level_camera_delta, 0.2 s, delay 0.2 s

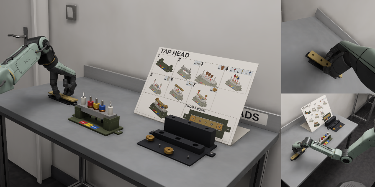R -321 426 1312, 1 100 1, 62 -2 78, 24, tips 20 35 148, 30 78 150, 9 78 149, -13 49 71. Camera 453, 2 29 96, 100 -6 0

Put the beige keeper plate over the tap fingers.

R526448465500500500486t502527491i498486496m499487495r500501498
